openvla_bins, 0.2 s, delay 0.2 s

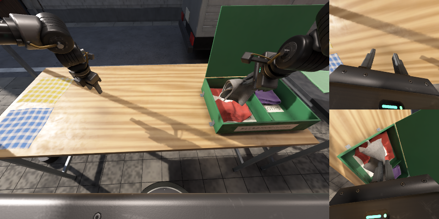R 325 -112 484, 5 6 100, 16 -99 5, 8. L -352 -103 618, -9 44 89, 91 39 -10, 49. Base. Head 0 52. Camera 1375, 0 -61 -79

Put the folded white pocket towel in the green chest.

158 134 122 130 128 116 10 128 128 128 128 128 128 113 128 128 128 128 128
